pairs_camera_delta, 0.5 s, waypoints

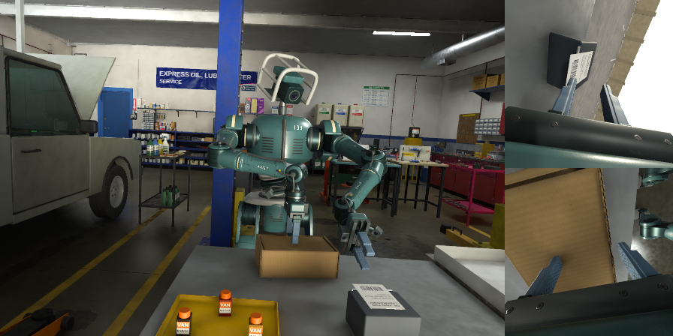R 131 221 1120, -6 98 17, -8 -18 98, 88. L 290 230 855, 4 48 -88, 8 -88 -48, 38. Base. Camera 1243, 5 -99 -12

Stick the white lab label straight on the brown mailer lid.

R: position x=+4 y=-24 z=-16 rotation rx=-1.4 ry=+13.6 rz=+1.0 grip=-40 | L: position x=-5 y=+33 z=-9 rotation rx=-0.2 ry=-0.2 rz=+0.8 | base forward=+0 left=+0 turn_left=+0.0
